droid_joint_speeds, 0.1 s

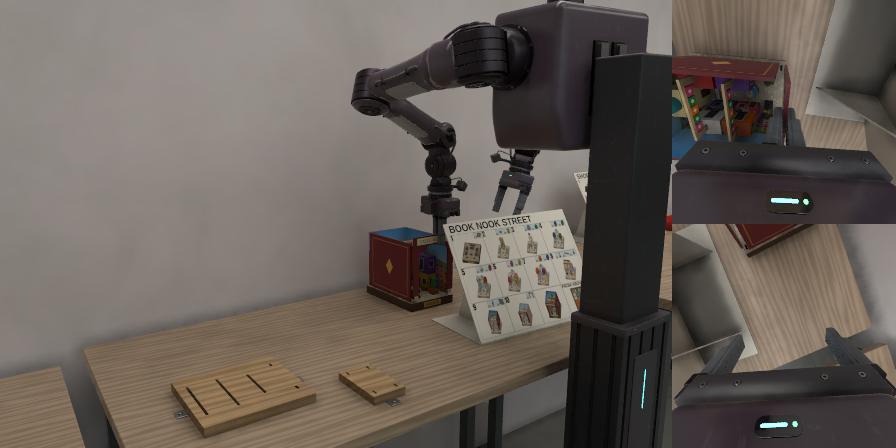R joints 93 73 -119 108 -50 3 53, 432 -292 242, 11 29 -95, 94 -35 0, 110. L joints 82 9 -111 88 -67 -8 -103, 417 -6 193, 0 0 -100, -100 2 0, 4. Torso joints 920. Base. Camera -694 1031 532, 83 -52 -19, -54 -84 -2

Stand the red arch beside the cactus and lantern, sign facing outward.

[0.00, 0.00, 0.00, 0.00, 0.00, 0.00, 0.00, 0.00, 0.01, -0.03, 0.00, -0.10, 0.00, 0.05, -0.06, 1.00, 0.000, 0.000, 0.000, 0.00]
